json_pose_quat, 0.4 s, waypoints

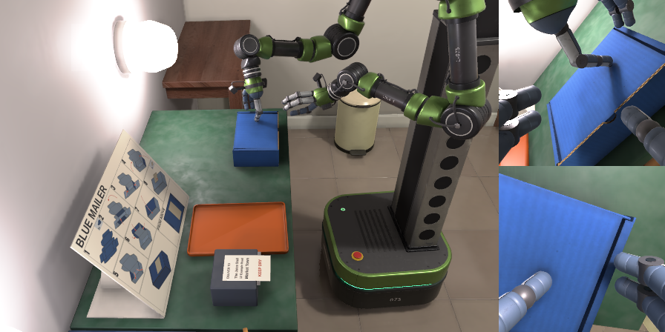R 540 -77 90, 5 -13 -99, 29 -94 14, 53, tips 0 -35 145, 12 35 146, -12 36 147. L 417 9 147, 92 -10 -37, -36 -54 -76, 68, tips 0 43 146, 12 -42 146, -12 -42 146. Base. Camera 591 1269 953, -1 -77 -64, -100 6 -5
{"right": {"position": [0.540, -0.077, 0.090], "rotation": [0.070, 0.986, 0.150, 0.013], "gripper": 0.053, "thumb": [0.000, -0.035, 0.145], "index": [0.012, 0.035, 0.146], "middle": [-0.012, 0.036, 0.147]}, "left": {"position": [0.417, 0.009, 0.147], "rotation": [0.231, -0.715, 0.419, -0.510], "gripper": 0.068, "thumb": [0.000, 0.043, 0.146], "index": [0.012, -0.042, 0.146], "middle": [-0.012, -0.042, 0.146]}, "base": [0.000, 0.000, 0.000]}

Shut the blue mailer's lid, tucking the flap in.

{"right": {"position": [0.540, -0.077, 0.085], "rotation": [0.075, 0.986, 0.150, 0.012], "gripper": 0.062, "thumb": [0.000, -0.044, 0.147], "index": [0.012, 0.036, 0.146], "middle": [-0.012, 0.035, 0.147]}, "left": {"position": [0.417, 0.009, 0.146], "rotation": [0.233, -0.715, 0.418, -0.510], "index": [0.012, -0.043, 0.147], "middle": [-0.012, -0.043, 0.146]}, "base": [0.000, 0.000, 0.001]}
